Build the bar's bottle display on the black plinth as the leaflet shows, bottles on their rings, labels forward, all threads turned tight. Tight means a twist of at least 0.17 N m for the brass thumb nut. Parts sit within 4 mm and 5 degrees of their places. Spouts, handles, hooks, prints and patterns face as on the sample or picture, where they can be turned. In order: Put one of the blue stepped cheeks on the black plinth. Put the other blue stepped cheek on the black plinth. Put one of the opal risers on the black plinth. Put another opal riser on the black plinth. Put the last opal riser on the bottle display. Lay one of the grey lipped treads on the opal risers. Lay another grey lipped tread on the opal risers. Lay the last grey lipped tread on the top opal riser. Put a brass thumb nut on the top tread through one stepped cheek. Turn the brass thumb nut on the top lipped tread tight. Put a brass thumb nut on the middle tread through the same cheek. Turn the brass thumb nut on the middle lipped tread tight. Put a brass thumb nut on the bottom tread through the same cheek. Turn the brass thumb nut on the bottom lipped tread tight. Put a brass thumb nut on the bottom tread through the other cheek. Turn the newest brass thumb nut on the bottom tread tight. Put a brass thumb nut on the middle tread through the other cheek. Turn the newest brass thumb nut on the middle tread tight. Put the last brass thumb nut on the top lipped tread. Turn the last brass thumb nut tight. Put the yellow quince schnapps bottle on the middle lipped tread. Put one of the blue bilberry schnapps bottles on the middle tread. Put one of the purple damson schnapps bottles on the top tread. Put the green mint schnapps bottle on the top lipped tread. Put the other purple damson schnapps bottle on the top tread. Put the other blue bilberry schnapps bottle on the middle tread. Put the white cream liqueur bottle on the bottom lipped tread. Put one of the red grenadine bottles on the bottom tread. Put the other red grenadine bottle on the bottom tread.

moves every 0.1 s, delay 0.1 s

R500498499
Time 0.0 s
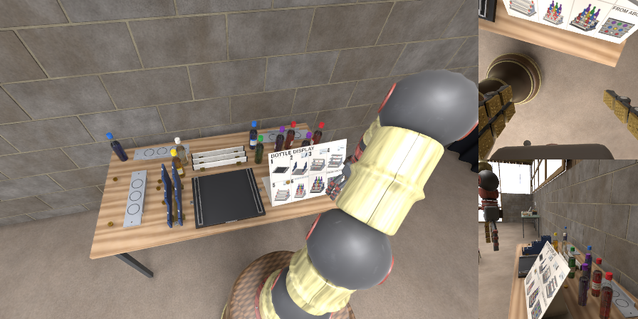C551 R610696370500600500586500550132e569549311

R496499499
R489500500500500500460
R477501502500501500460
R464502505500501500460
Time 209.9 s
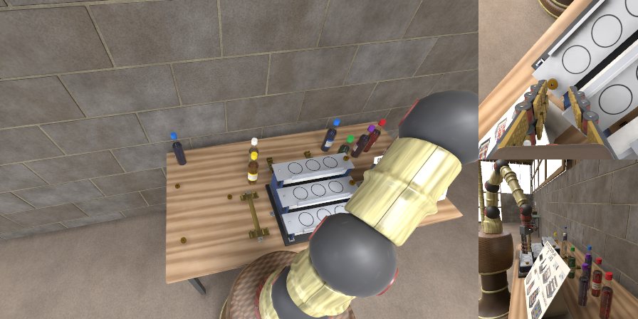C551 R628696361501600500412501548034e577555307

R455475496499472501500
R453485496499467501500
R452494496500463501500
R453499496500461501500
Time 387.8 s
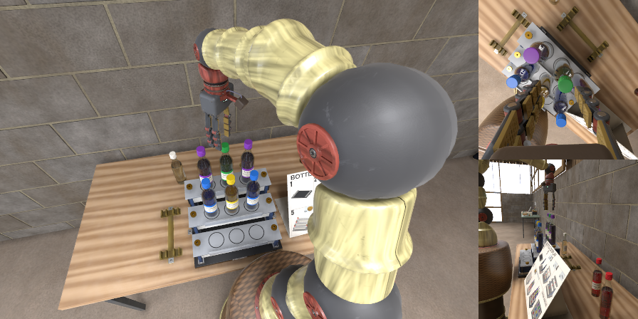C551 R485625376501600499553500585054e530533282

R446505532500497501500
R446509532500497501500
R446513532
R448518532501498501500
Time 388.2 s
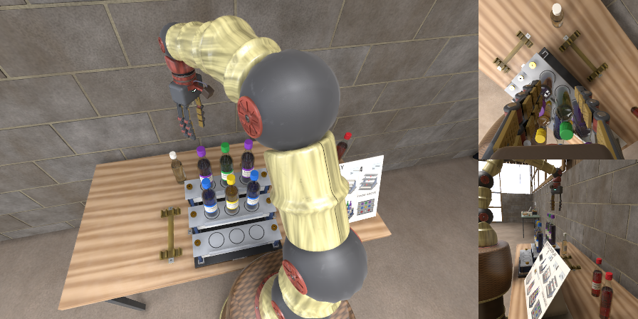C551 R462628390501600499550500587054e518538300

R450523530501497501500
R454530528
R458536526
R464543523501499502500
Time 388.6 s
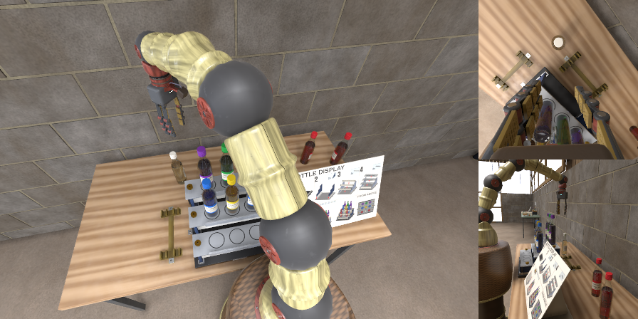C551 R441639402502600499547500588054e503549316

R470549519
R477554514501499501500
R483557510
R489553506
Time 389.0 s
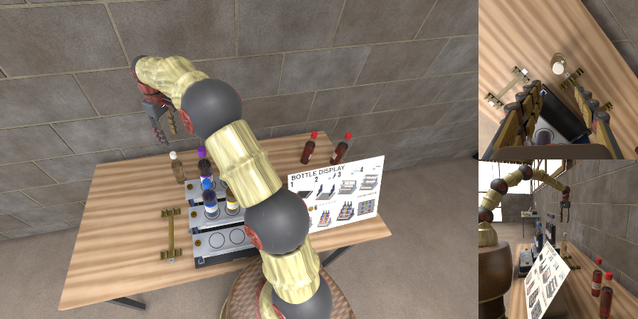C551 R429660409501600499546500589054e492562327

R495545503
R499532501
R501521499
R501511500
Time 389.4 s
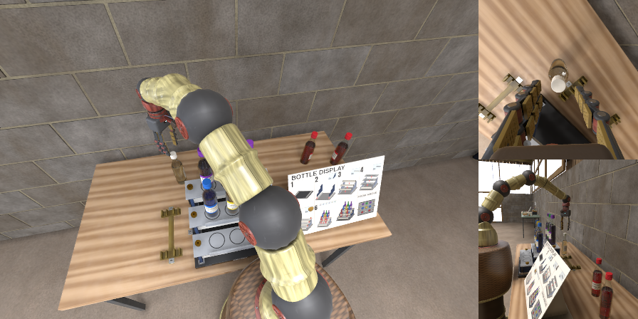C551 R427678410501600499546500589054e488570332

hold
hold
hold
R502498499
R502497499500502500500
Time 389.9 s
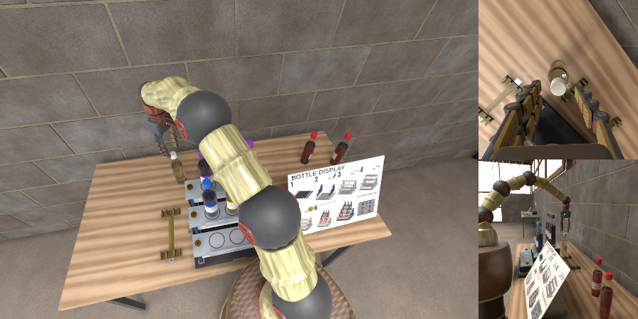C551 R426680410501600500546500589054e487572332

R502494499500506500500
R501492499500513501500
R501493499500523501500
R502495499500531500500
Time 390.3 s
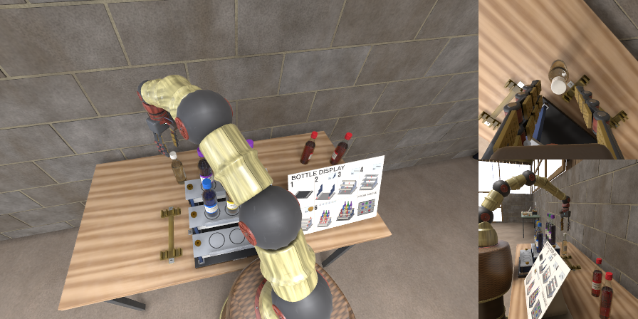C551 R426678410500600500558500581054e487571332

R502497499500537500500
R501497499500541500500
R502498499500542500500
R502498499500542500500
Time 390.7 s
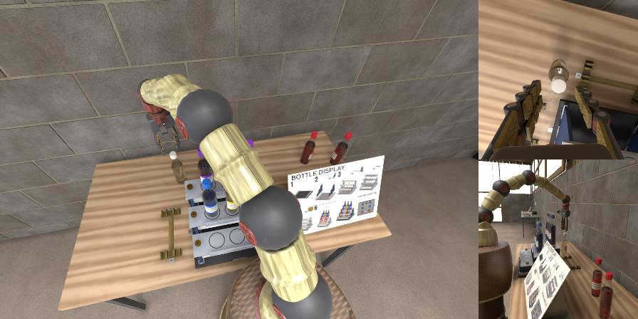C551 R426677410500600500592500538054e488570332

R502499499500542500500
R502499499500542500500
R501499499500542501500
R501500499500542501500
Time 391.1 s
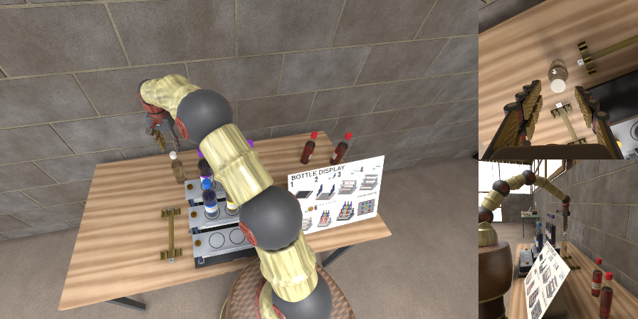C551 R427678410500600500597500478054e488570332

R502500499500542500500
R502502499500541500500
R502503499500540500500
R502506499500535500500
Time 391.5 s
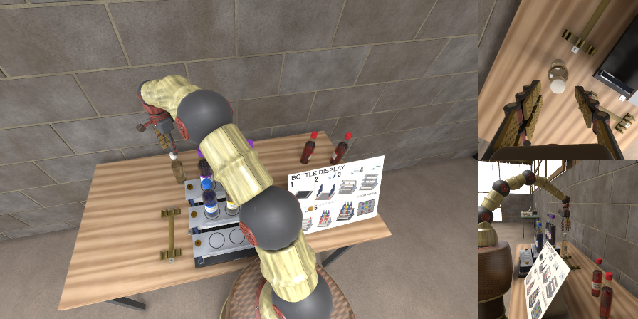C551 R427679410500600500567500426054e488570332

R502509499500529501500
R501515499500520501500
R502519499500510500500
R501519499500503500500
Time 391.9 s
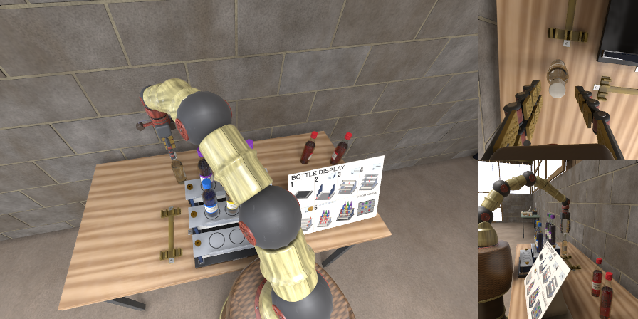C551 R427684410500600500535500406054e487572333

R501514500
R502507500500500500462
R502502499
hold
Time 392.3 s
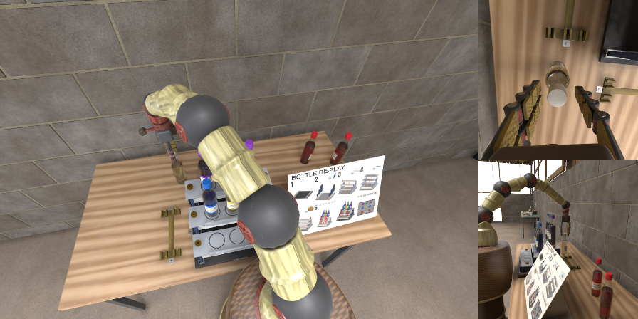C551 R427690410500600500534500406054e486575334

hold
hold
hold
hold
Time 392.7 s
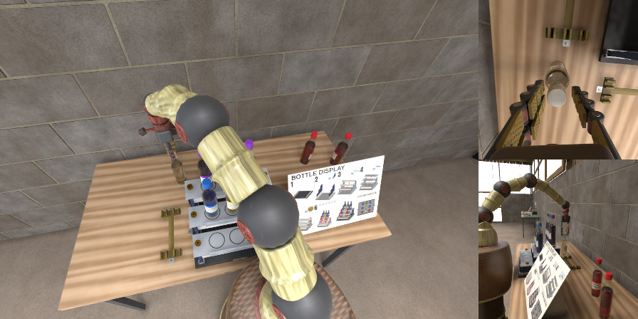C551 R427690410500600500534500406040e486575334

hold
hold
hold
hold
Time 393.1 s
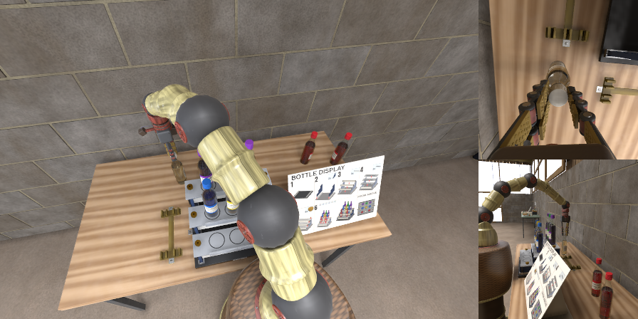C551 R427690410500600500534500406027e486575334

hold
hold
hold
hold
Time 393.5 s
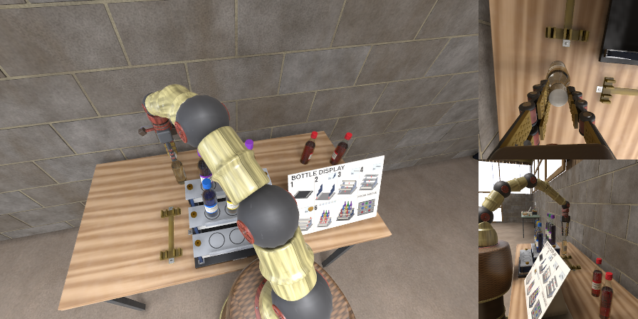C551 R427690410500600500534500406027e486575334

hold
R502497499
hold
R502497500
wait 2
R502491499
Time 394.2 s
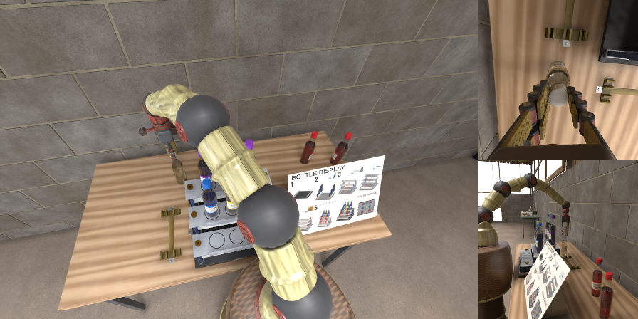C551 R427690410500600499534499406027e486575334

R502483497501499501500
R502469490501497501500
R503457481500495500500
R504452468500490500500
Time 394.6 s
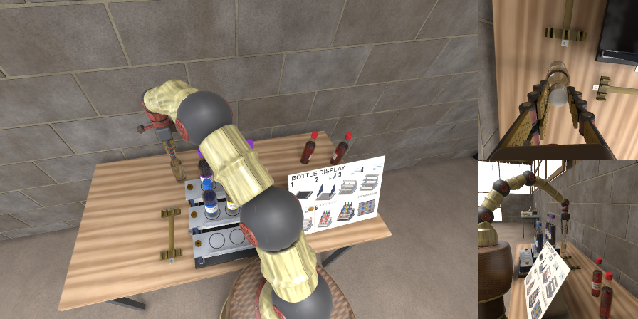C551 R428683406500600500536500407027e488571331

R504455457500485500500
R506460449500480500500
R507464447500476500500
R508469447499473500500
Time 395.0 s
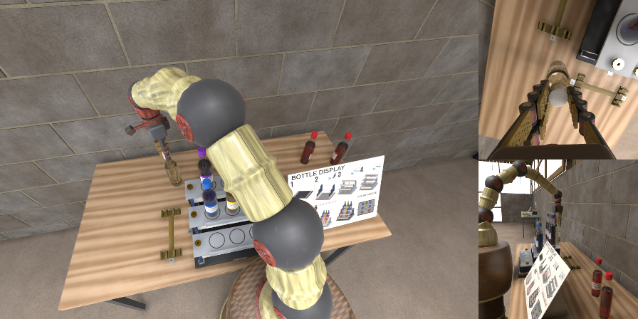C551 R429666389499600501558501418027e494556317

R509471448499472499500
R511474448499470499500
R514475448499469500500
R517477449499468500500
